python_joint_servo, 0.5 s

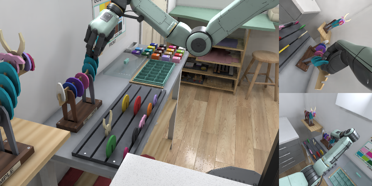R joints 2 37 87 42 -95 -76, 738 119 207, 36 8 -93, 12 99 12, 16, tips 19 39 149, 31 73 150, 8 74 150, -13 51 73. Torso joints 659. Base. Camera 343 1002 580, 21 -84 -50, -97 -26 3
arm.servo_j([0.039, 0.644, 1.510, 0.734, -1.663, -1.332])
arm.gripper.move(0.016)
arm.move_thumb(0.019, 0.039, 0.149)
arm.move_index(0.031, 0.073, 0.150)
arm.move_middle(0.008, 0.074, 0.150)
arm.move_ring(-0.013, 0.051, 0.073)
torso.move(0.659)
base.move(0.000, 0.000, 0.000)

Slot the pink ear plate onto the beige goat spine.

arm.servo_j([0.036, 0.666, 1.546, 0.735, -1.702, -1.289])
arm.move_thumb(0.019, 0.038, 0.149)
arm.move_middle(0.008, 0.073, 0.150)
arm.move_ring(-0.013, 0.048, 0.079)
